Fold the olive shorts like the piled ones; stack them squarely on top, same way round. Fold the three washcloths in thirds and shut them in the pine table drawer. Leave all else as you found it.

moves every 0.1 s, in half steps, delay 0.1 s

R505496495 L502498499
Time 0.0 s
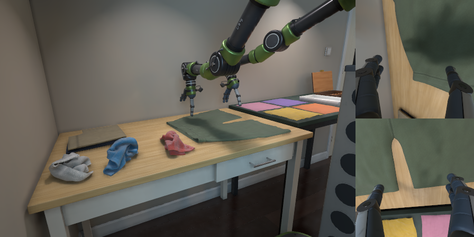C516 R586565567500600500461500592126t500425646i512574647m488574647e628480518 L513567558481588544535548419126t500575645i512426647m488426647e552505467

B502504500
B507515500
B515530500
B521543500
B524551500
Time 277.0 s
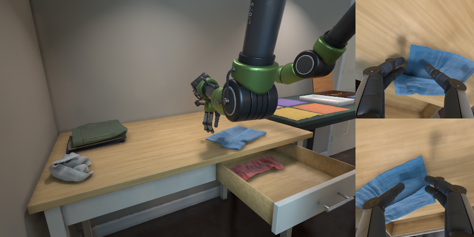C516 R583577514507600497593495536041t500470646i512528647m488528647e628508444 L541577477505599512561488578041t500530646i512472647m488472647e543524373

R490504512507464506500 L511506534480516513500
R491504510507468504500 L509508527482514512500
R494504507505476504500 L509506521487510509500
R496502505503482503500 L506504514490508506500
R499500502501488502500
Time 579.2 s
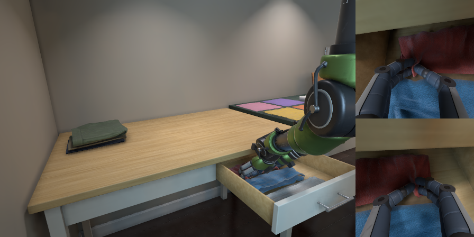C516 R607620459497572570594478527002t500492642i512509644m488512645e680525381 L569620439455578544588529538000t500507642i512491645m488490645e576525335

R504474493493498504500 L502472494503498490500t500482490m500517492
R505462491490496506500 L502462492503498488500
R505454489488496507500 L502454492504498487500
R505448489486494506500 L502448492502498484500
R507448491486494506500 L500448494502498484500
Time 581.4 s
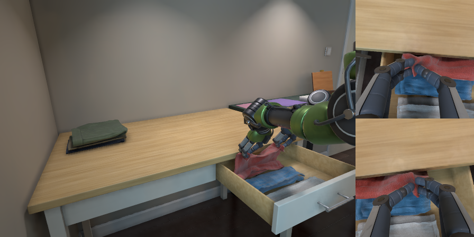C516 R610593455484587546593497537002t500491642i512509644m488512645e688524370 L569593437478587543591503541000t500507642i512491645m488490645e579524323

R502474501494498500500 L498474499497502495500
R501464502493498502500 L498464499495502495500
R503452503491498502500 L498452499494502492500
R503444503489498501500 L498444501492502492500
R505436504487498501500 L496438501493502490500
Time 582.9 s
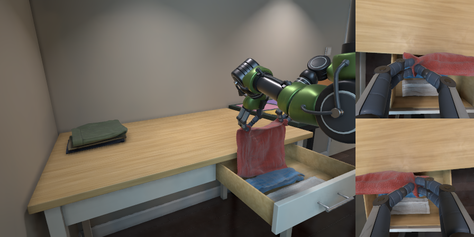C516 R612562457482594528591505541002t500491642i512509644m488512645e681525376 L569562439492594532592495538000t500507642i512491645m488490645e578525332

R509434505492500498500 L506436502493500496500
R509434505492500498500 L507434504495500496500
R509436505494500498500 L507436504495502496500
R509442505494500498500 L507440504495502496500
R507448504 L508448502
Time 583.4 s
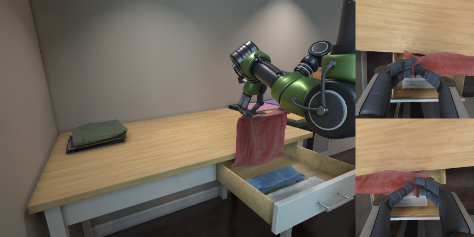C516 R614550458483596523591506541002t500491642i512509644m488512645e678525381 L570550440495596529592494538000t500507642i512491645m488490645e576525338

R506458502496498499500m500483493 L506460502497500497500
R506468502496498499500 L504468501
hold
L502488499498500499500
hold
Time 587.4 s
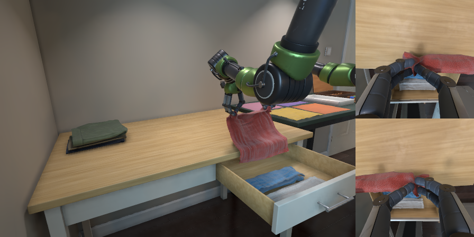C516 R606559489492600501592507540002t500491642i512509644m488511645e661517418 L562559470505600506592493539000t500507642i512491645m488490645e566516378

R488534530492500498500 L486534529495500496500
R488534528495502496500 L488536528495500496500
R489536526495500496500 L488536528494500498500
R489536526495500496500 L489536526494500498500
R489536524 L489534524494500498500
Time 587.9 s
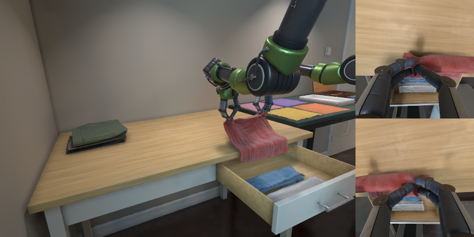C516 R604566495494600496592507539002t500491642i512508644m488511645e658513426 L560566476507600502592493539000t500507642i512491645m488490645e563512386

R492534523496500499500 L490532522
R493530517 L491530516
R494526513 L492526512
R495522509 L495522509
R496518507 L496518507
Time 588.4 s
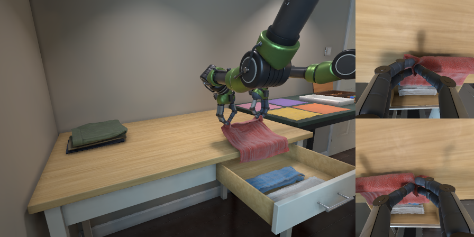C516 R602573499495600494592507539002t500491642i512508644m488511645e656509431 L558573480508600499592493539000t500507642i512491645m488490645e561508391

R498514506 L498516506
R499510504 L499512504
hold
R500502500
hold
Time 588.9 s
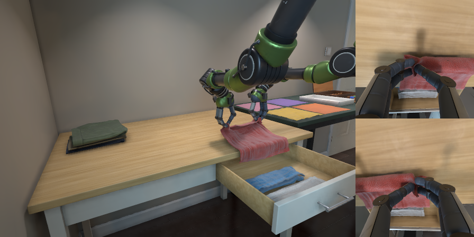C516 R602575501495600494592507539002t500491642i512508644m488511645e655508432 L558576482508600500592493539000t500507642i512491645m488490645e561507392

hold
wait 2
R502496494502500501500 L502496494
R503494490 L503494490502500501500
R507492483504500499500 L507492483503500503500
R508492477506500500500 L508492477
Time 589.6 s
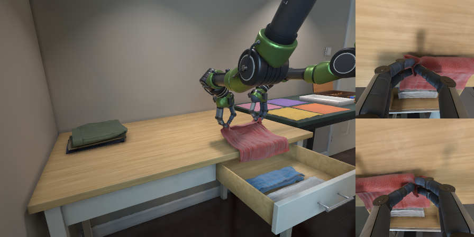C516 R602575500495600495592507539002t500491642i512508644m488511645e656509431 L558575481507600500592493539000t500507642i512491645m488490645e561508391

R512492470506500500500 L512492470505500505500
R514494464506500500500 L516494465504500507500
R515498461507500498500 L517500461504500507500
R516504459509500496500 L517504461504500509500
R517510461509500496500 L517510461
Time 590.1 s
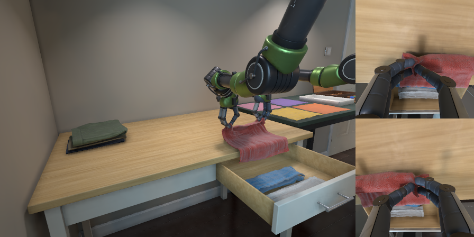C516 R604575494496600500592504540002t500491642i512508644m488511645e659515422 L560575475503600503592496539000t500507642i512491645m488490645e565514382

R517514461509500496500 L517512461502500507500
R515516463507500498500 L517516463504500507500
R514520464507500498500 L514520464504500509500
R514522466507502498500 L514524466
R513524468507502496500 L513526468502500507500
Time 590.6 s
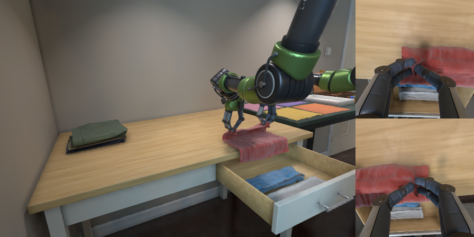C516 R607578487498600505592500540002t500491642i512509644m488511645e662519413 L563578468498600505592500539000t500507642i512491645m488490645e568518374

R512528470505500495500 L512528470500498506500
R510530472504500495500 L512528472500498508500
R509532474504500495500 L511530476
R509532476502500494500m500482492 L511532476498500506500
R508530479504500495500 L510530480496500505500
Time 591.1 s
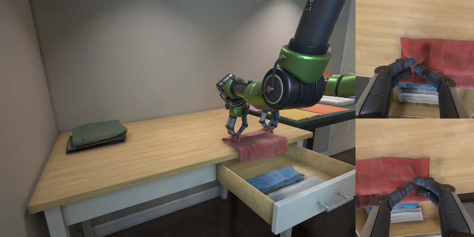C516 R609584482501600508592496539001t500491642i512509644m488511645e664521408 L565584463493600505592504540000t500507642i512491645m488490645e570520369

R507526483 L509526482
R506522487501500496500 L506522487499500504500
R505516491 L503516490
R504508495501500498500 L502510494
R501504496
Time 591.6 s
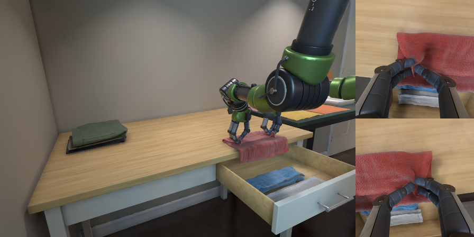C516 R610588480504600509592493539001t500491642i512509644m488511645e665521406 L567588461491600504592507540000t500507642i512491645m488490645e571521367

hold
Rt500519490
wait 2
R503502497 L501502496
R504504495 L501504496
R504506495 L502506494
R502506494i500486494m500483493 L502506494t500483491i500515493m500516493
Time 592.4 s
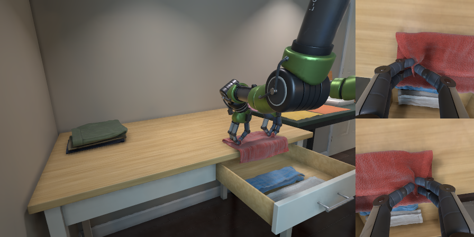C516 R610589480504600509592493539001t500491642i512509644m488511645e665522406 L567589461491600504592507540000t500507642i512491645m488490645e571521367

Rt500517491i500487494m500485493 Lt500486493i500513494m500514494
R501504496t500516492i500488495m500485494 L501504496t500487494i500512495m500513495
R504504499497500503500t500511495i500492497m500489496 L497502495499500496500t500491497i500509497m500509497
R508504500494498507500t500501500i500499500m500497499 L495502495498498491500t500500501i500501500m500502500
R510502503489498509500t500494503i500505502m500502501 L491502493499498487500t500507503i500496501m500497501
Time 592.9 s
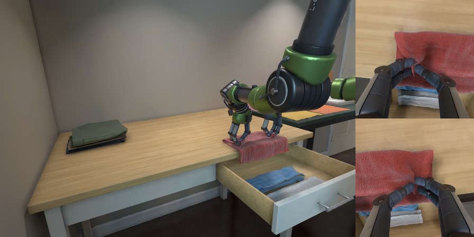C516 R611589479503600509592494539002t500491642i512509644m488512645e665522406 L567589460492600504592506540000t500508642i512491645m488490645e571521367

R512502503489498511500t500491503i500508502m500505501 L490504493500498484500t500511503i500492501m500493501
R512502503488498513500t500491503i500509502m500506501 L490504493503500482500t500511503i500492501m500492501
R512502503489498518500t500489502i500510502m500507501 L489502495506500479500t500511502i500491501m500490501
R512500503490498522500t500489502i500511502m500507501 L490500493508500477500t500511502i500490502m500489502
R512498503489500524500t500489502i500512502m500507501 L490498493509500476500t500512502i500488502m500490501
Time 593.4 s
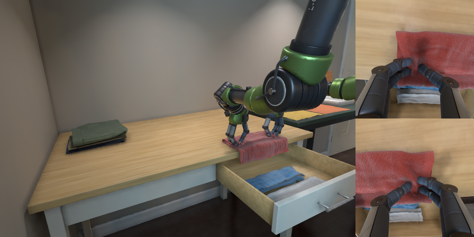C516 R612589480494600501591505541017t500482645i512515646m488517646e666521408 L565590460503600506591495540016t500518645i512486645m488483646e569521367

R513498504489500524500t500491501i500513502m500508501 L490496493511500476500t500511501i500487502m500490501
R513496504490500522500t500492500i500514501m500509500 L490496493510500478500t500510500i500485502m500490501
R512496503490500520500t500498499i500514501m500508500 L489496495510500480500t500502499i500486501m500491500
R512496503493500517500i500516501m500510500 L489496495507500481500i500485501m500490500
R508496502494500513500t500502499 L491496495t500497499i500486501
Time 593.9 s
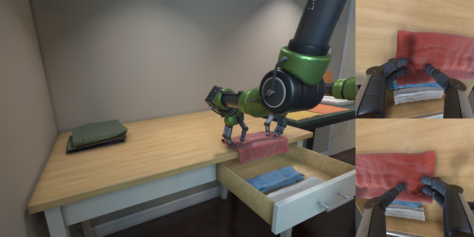C516 R614588481479598495589521540037t500471646i512524646m488525646e668521410 L564589459518598512590479539038t500530646i512476646m488474646e566521365

R506496502i500512502m500507500 Lt500498500
Rt500501500m500505500 L497498497i500490502
Rm500502500 Lt500499500m500497501
Li500493502m500499501
Ri500508502m500499501 Li500495502m500501501
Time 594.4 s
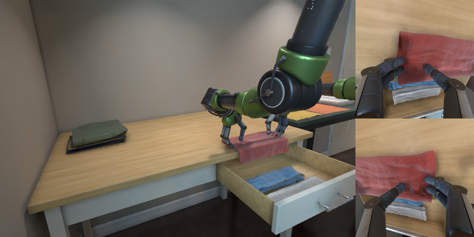C516 R614588481475596493588526539040t500473646i512529646m488531646e669520411 L563588459522597513589475539041t500527645i512470647m488469647e566521365

Ri500507502m500498501 Lm500502501
Ri500506502m500497501 Li500496502m500503501
Rm500497500 Li500497501
R502502499i500505501m500497500 Li500497501m500503500
Rm500497500 Li500498501m500503500
R502500499t500498500i500507501m500499500 L501500498t500502500i500496501m500501499
R502494501 L501494498
R502488501m500500499 L499488498m500499499
R502482501504494499500 L499482498503506503500
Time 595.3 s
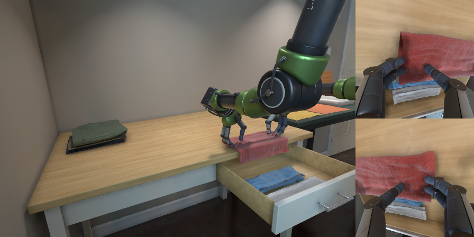C516 R614587481475597493588526539041t500471646i512530647m488527647e669521411 L563587459522597513589475539040t500529645i512471647m488473647e566521365

R502480499509488498500m500501500 L499480498507512506500
R503482497515480498500i500502500m500501500 L501480496511520513500i500500499
R502482494521474498500t500494500i500503499m500507500 L504484495512526516500t500506500i500497499m500494500
R502484492524468496500t500490500i500505499m500511500 L504484495513532520500t500510500i500494499m500489500
R502486492526466497500i500504499 L502486494515534521500
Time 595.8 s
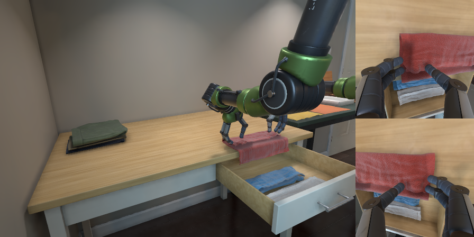C516 R615584481477597499583520552051t500466646i512536647m488532647e669521409 L563584458516597517594480526050t500534645i512466647m488468646e567521364

R504486493526466497500 L502486492515534521500t500506500m500494500
R505488491526466497500 L503488490515534521500
R507486491526466497500 L503486488515534521500
R507486490524466494500 L504486487515534521500
R510488488524466494500 L502488484514534523500
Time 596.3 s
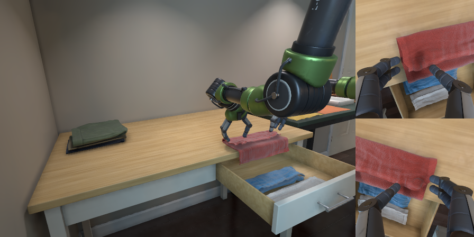C516 R616581480478597511569507572060t500461646i512538647m488538647e669522405 L563582457507597524600492502060t500539645i512462647m488462646e569522361

R510488486524468494500 L502488484514534523500
R513490485526468497500 L501490482515534521500
R513490483526466497500 L502490478515534521500
R516492480526466497500 L501492475515534521500
R518492480526466497500 L502492471514534523500
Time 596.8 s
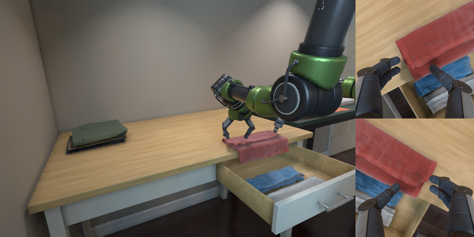C516 R618580478477595523551492586060t500461646i512538647m488538647e671523400 L563580454500594533598508479060t500539645i512462647m488462646e571523356

R519496476526466497500 L502496469515534521500
R521496477526466497500 L502496469515534521500
R522498475524466496500 L501498467513534520500
R521498477524468494500 L501498467514534523500
R521500477526468495500 L501500467514534523500
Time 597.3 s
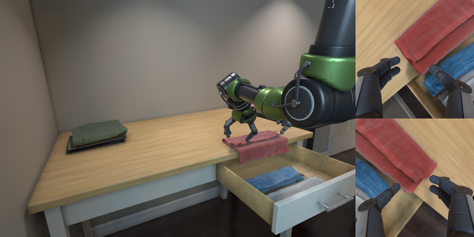C516 R622579474473590532530476592060t500461646i512538647m488538647e674525392 L563579448495590543588524459060t500539645i512462647m488462646e573525348

R522502475526466495500 L501502467514534523500
R523504477526466497500 L500502469515534521500
R523504477526466497500 L500506469515534521500
R520506479526466497500 L500506471515534521500
R519506483526466497500 L499506473515534521500
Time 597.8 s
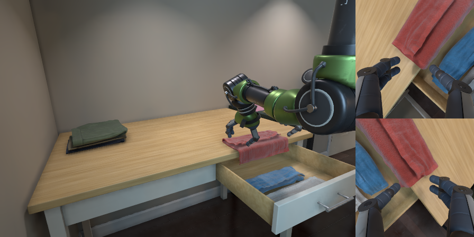C516 R626580470466585541508459591060t500461646i512538647m488538647e677525383 L563580443493584553572541444060t500539645i512462647m488462646e576525340

R517508484526468497500 L499508475514534523500
R516508486526468497500 L498508479514532523500
R514510487526468495500 L497510481514532523500
R513510489526466495500 L497510482515532521500
R511510491526466495500 L496512484515534521500
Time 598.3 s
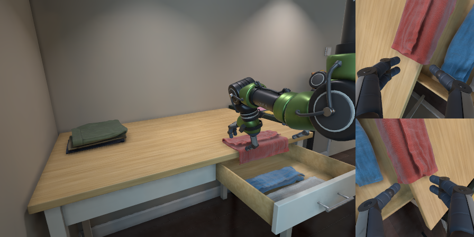C516 R629581468459578547488444582060t500461646i512538647m488538647e680525375 L562581439494578562552556435060t500539645i512462647m488462646e578525332

R510512493524466496500 L497510487515534521500
R510512494526468497500 L496512491514534523500
R507512498526468497500 L498512493514534523500
R507514498526468495500 L498514493514534523500
R504512499526466495500 L497514495515534521500
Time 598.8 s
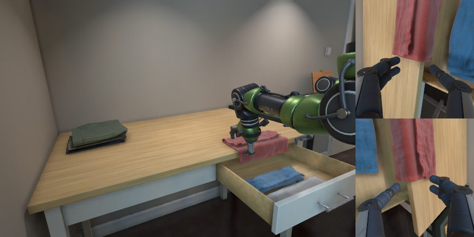C516 R630584467450571549470432567060t500461646i512538647m488538647e682524371 L562584438499571571527568432060t500539645i512462647m488462646e579524327

R504514499526466495500 L497512497515534521500
R502514501526466497500 L496514499515534521500
R502514501526466497500 L496514499515534521500
R501514504524470496500 L496516501513532520500
R500518506519476497500 L497518503512524518500
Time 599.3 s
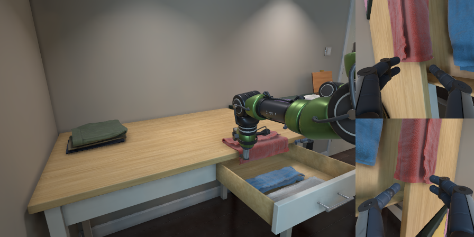C516 R630586468440564548455423546060t500461646i512538647m488538647e682524368 L561586438507564577502577436060t500539645i512462647m488462646e580524324

R498520508513482497500 L496520507509518513500
R496520507 L498520508
R496518507 L497518510
R496512505
R498506501502500501500
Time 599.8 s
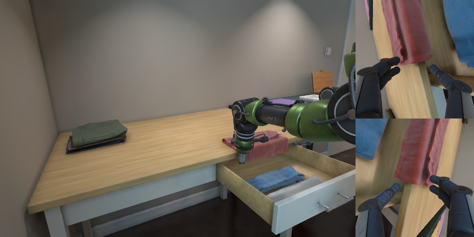C516 R629590469437562547451422537060t500461646i512538647m488538647e682524369 L560590440510561578493579439060t500539645i512462647m488462646e580524326

hold
R501500498
hold
hold
R498498501t500495500i500504500m500504500 L499498502t500504500i500495500m500495500
R495498503501500502500 L500500506502500501500
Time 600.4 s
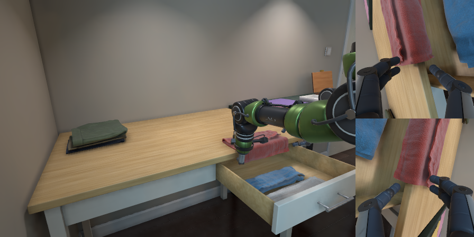C516 R629590469437561547451421537060t500461646i512538647m488538647e682524369 L560590440510561578493579439060t500539645i512462647m488462646e580524326

R495504505503502503500t500496500 L500504508504500499500i500496500m500496500
R494510507503502505500 L500512508508500500500
R495516509505504505500 L497516510511500499500
R494516513505504505500 L495516511511498499500
R494514515505506505500 L494516515509498498500
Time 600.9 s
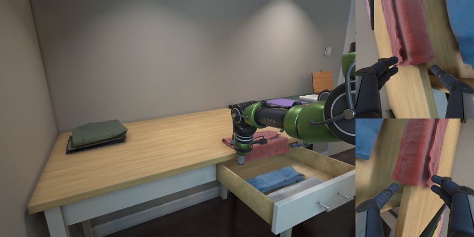C516 R628592471436559549453419536068t500456646i512542647m488542647e681524370 L560592442510558581493581442068t500543645i512458647m488458646e580524327

R493512517505504505500 L493512517509498498500
R491510518505500505500 L493510519509504498500
R489508518505494505500 L495506519508508500500
R486504515505486505500 L497504520508516500500
R485502510505478505500 L501502519506522500500
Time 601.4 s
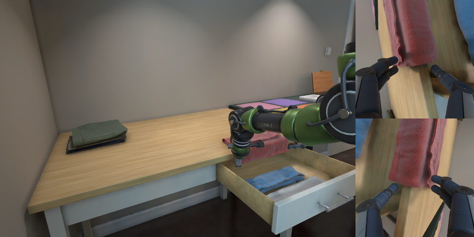C516 R626594475434555551456417534068t500456646i512542647m488542647e680525374 L559594445512553584493584447068t500543645i512458647m488458646e579525330

R483500508503472505500 L507502519506526500500
R482500503503470505500 L512500518504528499500
R482500499501468504500 L515500514504528499500
R480500497501468502500 L515498514502528499500
R481500495501468502500 L518500511502528499500
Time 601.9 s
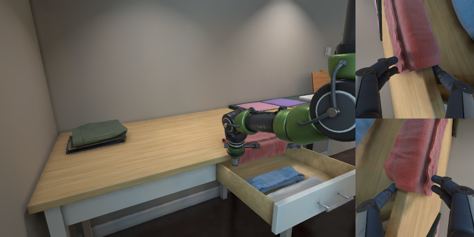C516 R622595476424552539454415524068t500456646i512542647m488542647e678525379 L561595449526550582484586452069t500543645i512458647m488458646e578525335

R483500493501468502500 L519500507502528499500
R484498489501468504500 L519498505502530499500
R487500486501468504500 L520498502502530499500
R490498483501470502500 L521498498500530500500
R491500479500470500500 L521498491500528500500
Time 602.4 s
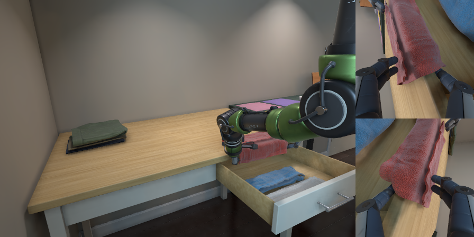C516 R619595474416550522452413513068t500456646i512542647m488542647e677525384 L565595451542549576476587457069t500544645i512458647m488458646e576525340

R496500476500472500500 L520498487499528502500
R500498477500474500500 L517498482499526502500
R505498476500478500500 L516498482498522501500
R506496477500482500500 L512498479498520499500
R508496477500484500500 L510496480500516500500
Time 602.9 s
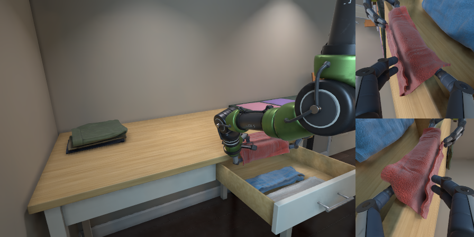C516 R618595469414550507450413504068t500456646i512542647m488542647e677525386 L568595448554550568469587461069t500544645i512458647m488458646e575525341

R508492477500486500500 L510492478500514500500
R508490477501490498500 L510490480499510502500
R506486479501492498500 L510486480498508501500
R506486479501492498500 L510486480498508501500
R505484483501492498500 L510484480498508501500
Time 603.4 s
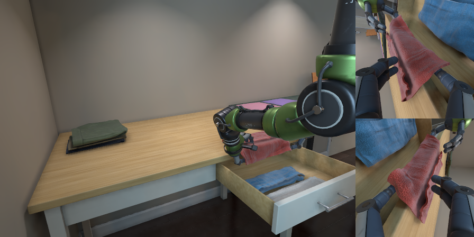C516 R620593465414551500449414500068t500456646i512542647m488542647e677525384 L570593444559551562465586463069t500544645i512458647m488458646e576525339

R505482483499492496500 L509482482498508501500
R504482485499494496500 L509482484497506503500
R504484487501494496500 L508482488499506504500
R503486488501494498500 L505486489
L504492493500504500500
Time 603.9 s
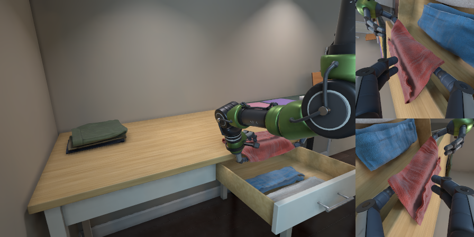C516 R621590462415553496447415498068t500456646i512542647m488542647e678525382 L572590441561553559462585464069t500544645i512458647m488458646e577525337

L502496494
hold
L501498498500500500500
hold
hold
Rt500501500i500499500m500499500 Lt500499500i500501500m500501500
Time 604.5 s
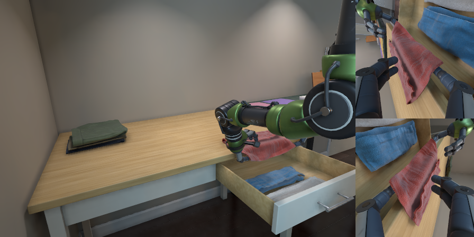C516 R621590462415553495447415497068t500456646i512542647m488542647e678525382 L572590440562553558462585464069t500544645i512458647m488458646e577525337

R502500499t500502500i500498500m500498500 Lt500497500i500502500m500502500
Rt500508500i500494500m500494500 L501500498t500492500i500506500m500506500
R503502497501500498500t500502500i500499500m500499500 L499502496499500502500t500498500i500501500m500501500
R503502497t500510498i500492499m500492499 Lt500490499i500508499m500508499
R503504497t500503500i500497500m500497500 L499504496t500497500i500503500m500503500
R503504497t500506500i500495500m500495500 L499504496t500494500i500505500m500505500
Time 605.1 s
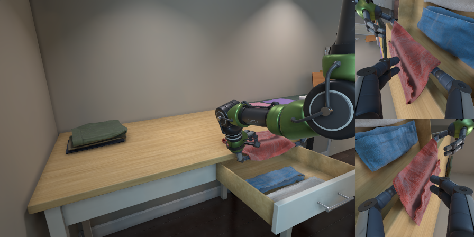C516 R621590461416553495447415497056t500464645i512537646m488537646e678525382 L572590440562553558461585464056t500536645i512463646m488463646e577525337

R503504497t500513498i500489499m500489499 L499504496t500486498i500511499m500511499
R503504497501500498500t500504500i500495500m500495500 L499504496498500501500t500497500i500505500m500505500
R505504497t500502500i500498500m500498500 L499504496t500499500i500501500m500501500
Rt500504500i500496500m500496500 L499504496t500497500i500504500m500503500
R505504497t500501500i500499500m500499500 L499504496t500499500i500501500m500500501
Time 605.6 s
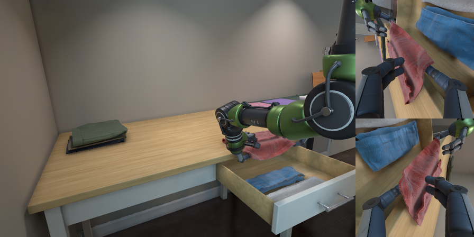C516 R622591461416554495446416497042t500471645i512530646m488530646e678525382 L572591440561554557460584463043t500529645i512470646m488470646e577525337

R503504497501500498500t500506499i500495499m500495499 L498504493t500494499i500505499m500505500
R503504497t500500501i500499500m500500501 Lt500501500i500501500m500501500
R503504497t500507499i500495499m500495499 L500504494499500502500t500493499i500506499m500505499
Rt500501501i500498501m500498501 L499504496t500499501i500502501m500503500
R503504497t500503501i500497501m500496501 L499504496t500497501i500504501m500504501
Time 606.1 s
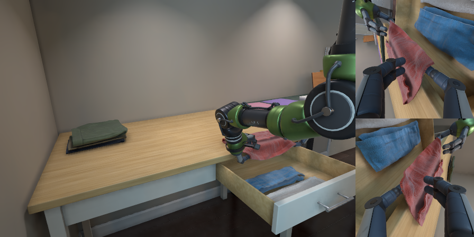C516 R622592461417555495445416497031t500477645i512525646m488525646e678525381 L572592439561555557460584463032t500524644i512475646m488474646e577525336

R502504499501500498500t500501501i500497501m500497501 L499504496t500498501i500503501m500504501
R503504497t500504500i500496500m500495500 L499504496t500496500i500505500m500504500
R502504499i500495500m500494500 L499504496t500496500i500506500m500505500
R503504497t500505500i500495500m500494500 L499504496498500501500t500496499i500504499m500504499
R503504497i500495500m500495500 L499504498t500488496i500510497m500510497
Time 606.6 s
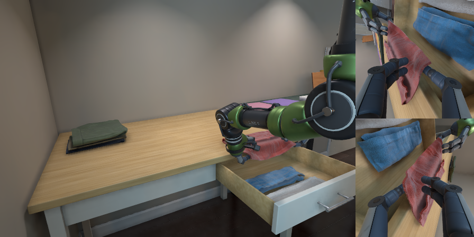C516 R623593461417556495445417497022t500481645i512520647m488519647e678525381 L571593438561555557460583462022t500520645i512481647m488480647e577525336

R502506499t500504500i500495500m500494500 L499506498t500496500i500505500m500505500
R502506499t500504500i500495500 L499506498t500498501
R504506499t500505498i500496498m500496498 L499506496t500500502i500502501m500502501
R504506499t500513494i500490496m500490495 L497506495t500498501i500504500m500504500
R505506497t500501500i500499500m500498500 L497506495t500497500i500504500m500504500
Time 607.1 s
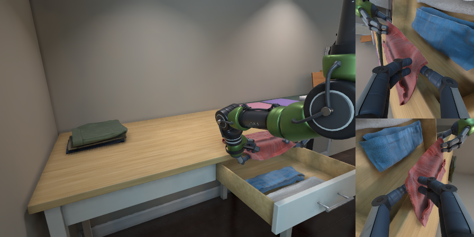C516 R623594461417556495445417497008t500487645i512513646m488512646e678525382 L571594438561556556459583461010t500514645i512487646m488486646e577525337

Rt500507497i500494498m500494498 Lt500495498i500504499m500504499
Rt500513494i500489496m500489496 Lt500489495i500508497m500508497
Rt500518490i500485493m500484493 Lt500487494i500510496m500510496
Rt500517491i500486494 Lt500488494i500510496m500510496
Rt500518490i500486494m500484493 L501500498t500481490i500516493m500515493
